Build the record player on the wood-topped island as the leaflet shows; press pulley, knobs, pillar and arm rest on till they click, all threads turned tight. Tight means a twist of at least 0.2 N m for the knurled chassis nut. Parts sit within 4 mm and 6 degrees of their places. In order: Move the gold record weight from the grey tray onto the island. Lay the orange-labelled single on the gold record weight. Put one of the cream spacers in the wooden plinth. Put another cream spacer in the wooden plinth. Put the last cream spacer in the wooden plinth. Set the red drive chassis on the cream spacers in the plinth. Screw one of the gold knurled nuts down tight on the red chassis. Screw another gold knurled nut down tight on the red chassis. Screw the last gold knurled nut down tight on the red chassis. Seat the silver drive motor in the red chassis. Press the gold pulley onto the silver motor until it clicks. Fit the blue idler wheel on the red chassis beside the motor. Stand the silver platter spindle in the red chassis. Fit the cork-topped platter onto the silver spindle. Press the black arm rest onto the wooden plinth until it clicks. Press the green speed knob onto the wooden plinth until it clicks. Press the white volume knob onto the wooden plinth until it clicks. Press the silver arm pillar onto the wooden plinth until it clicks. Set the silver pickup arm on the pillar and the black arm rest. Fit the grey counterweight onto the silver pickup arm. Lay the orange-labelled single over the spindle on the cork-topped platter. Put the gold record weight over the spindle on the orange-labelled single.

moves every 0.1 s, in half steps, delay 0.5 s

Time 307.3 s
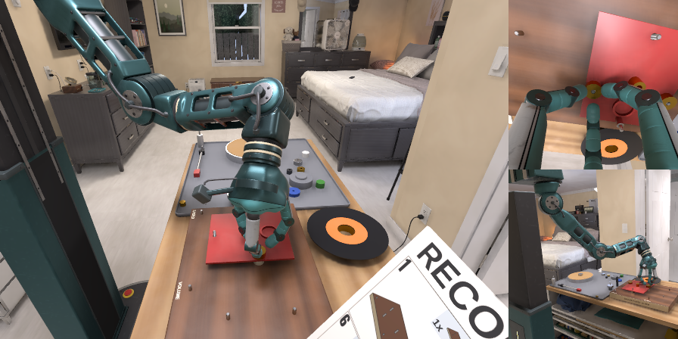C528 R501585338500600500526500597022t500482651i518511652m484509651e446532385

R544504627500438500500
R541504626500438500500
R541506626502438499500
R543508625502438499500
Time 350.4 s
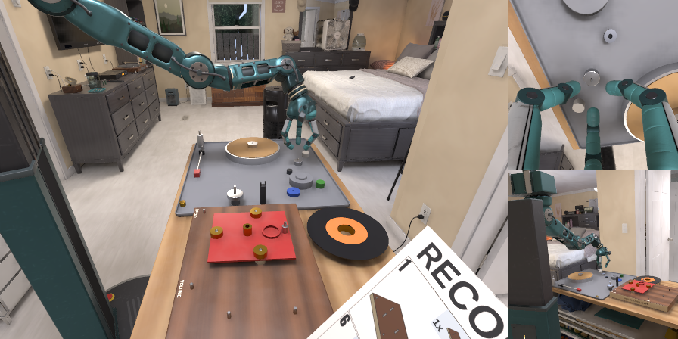C528 R537587456500600500421500561039t500472653i524514653m476514652e460527447

hold
R502518499500494500500t500501500
R505536497499490498500
R502544496500492500500
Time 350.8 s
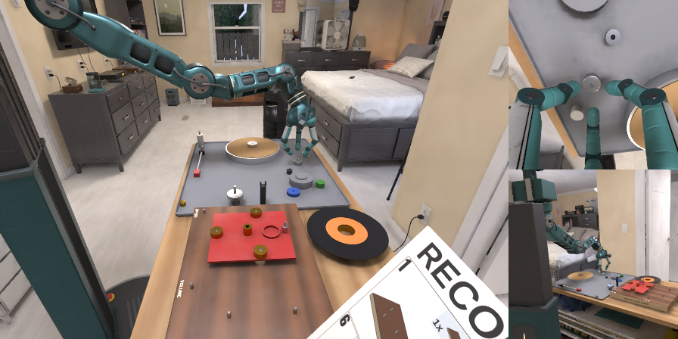C528 R537591456500600500421500561039t500472653i524514653m476514652e460533447

R502538499500496500500
R501524502
R500512500
R500504500
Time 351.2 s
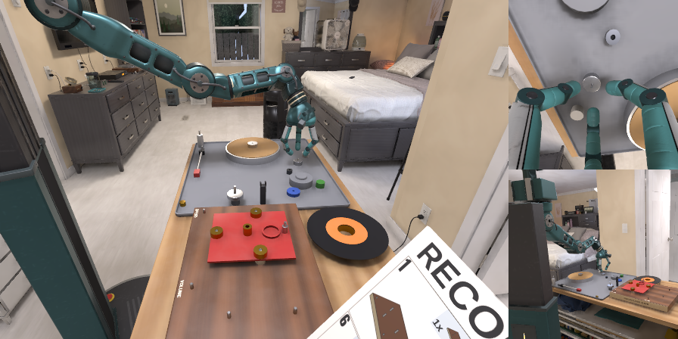C528 R537591455500600500421500561039t500472653i524514653m476514652e460533447

hold
hold
hold
Rt500505500i496497500m504498500
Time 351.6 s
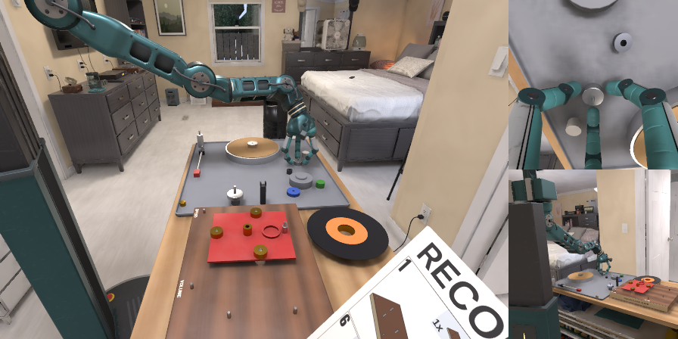C528 R537600455500600500418500557038t500473653i524514653m476514652e460532447

hold
Rt500505500i496497500m504498500
Rt500505500i495497500m504498500
Rt500505500i495497500m504498500
Rt500500499i495497500m504497500
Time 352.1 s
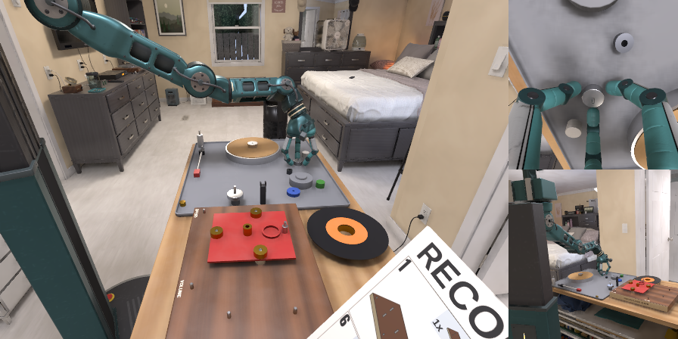C528 R537601455500600500418500557038t500473653i524514653m476514652e460532447

Rt500505498i494497497m506497497
Rt500510495i488493493m512493493
Rt500515494i484490490m516490491
hold
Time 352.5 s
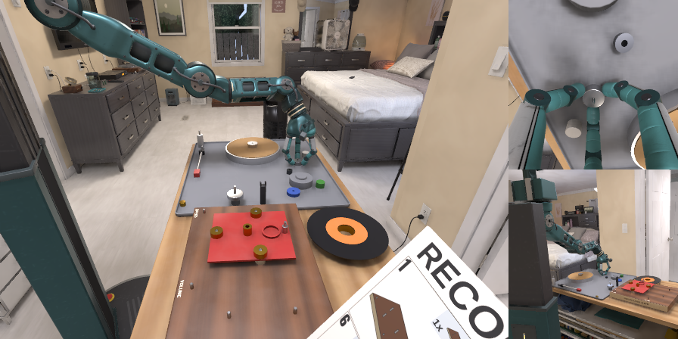C528 R537600455500600500418500557027t500479653i519511653m480511653e460532447

R499484498t500513494
R499458496
R495442482500504500500
R488444460500508500500
R479456430500514500500
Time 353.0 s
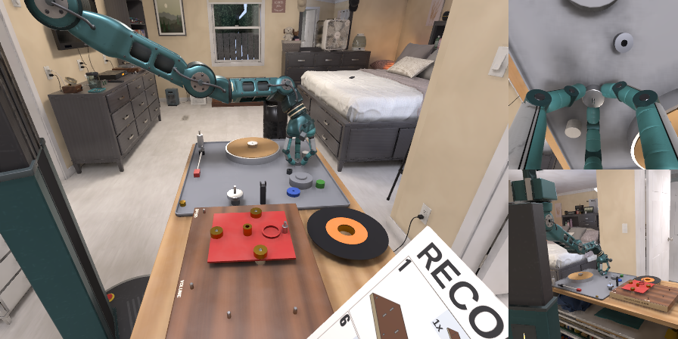C528 R537601455500600500418500557024t500480652i517510652m482511652e460532447

R474464400500520500500
R467468380500522500500
R465470372501524502500
R465470372499524503500
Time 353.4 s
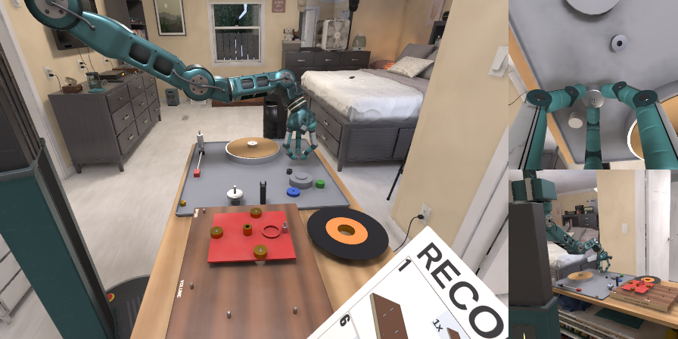C528 R537594454500600500418500557024t500481652i517510652m482511652e459535446

R465470372498526501500
R464474370498526501500
R464478370498524501500
R464486370499524503500
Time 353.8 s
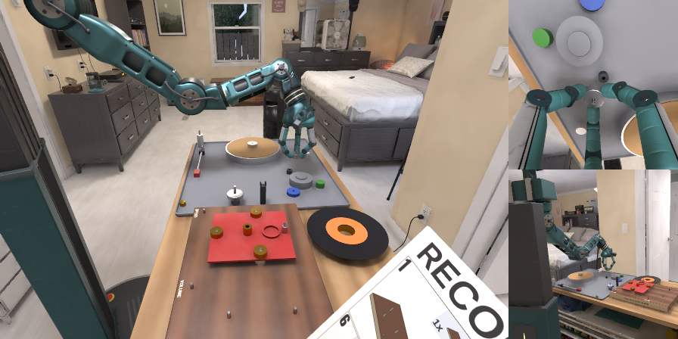C528 R532585435501600500426501567024t500481652i517510652m482511652e454543437

R464492368500526500500
R464494368500526500500
R464494368498526501500
R465496376498524501500
